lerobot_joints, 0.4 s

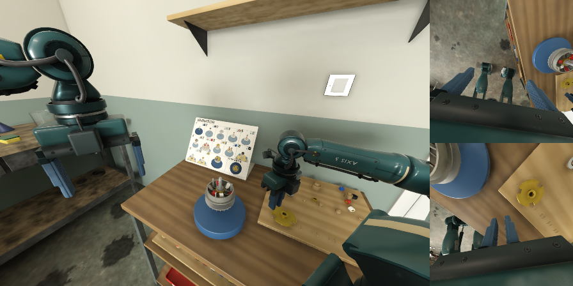R joints 96 95 -90 130 -85 94 37, 301 -378 151, 1 2 -100, -3 -100 -2, 16. L joints 122 17 -93 87 -59 97 -108, 416 24 332, 0 0 -100, 0 -100 0, 110. Torso joints 316. Base. Head -30 25. Camera 109 -46 517, 79 -45 -42, -50 -87 0
{"right_j1.pos": 96.2, "right_j2.pos": 94.7, "right_j3.pos": -89.8, "right_j4.pos": 130.0, "right_j5.pos": -85.4, "right_j6.pos": 94.1, "right_j7.pos": 37.1, "right_grip.pos": 14, "left_j1.pos": 122.1, "left_j2.pos": 16.8, "left_j3.pos": -93.2, "left_j4.pos": 87.5, "left_j5.pos": -59.4, "left_j6.pos": 97.3, "left_j7.pos": -108.2, "left_grip.pos": 100, "t1.pos": 316.5, "forward.pos": 0.0, "left.pos": 0.0, "turn_left.pos": 0.0, "pan.pos": -30.0, "tilt.pos": 24.9}

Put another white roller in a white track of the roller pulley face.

{"right_j1.pos": 98.7, "right_j2.pos": 117.0, "right_j3.pos": -95.7, "right_j4.pos": 133.0, "right_j5.pos": -90.6, "right_j6.pos": 93.0, "right_j7.pos": 5.5, "right_grip.pos": 14, "left_j1.pos": 122.0, "left_j2.pos": 16.9, "left_j3.pos": -93.3, "left_j4.pos": 87.7, "left_j5.pos": -59.6, "left_j6.pos": 97.2, "left_j7.pos": -108.2, "left_grip.pos": 100, "t1.pos": 317.9, "forward.pos": 0.0, "left.pos": -0.1, "turn_left.pos": 0.0, "pan.pos": -30.0, "tilt.pos": 24.9}
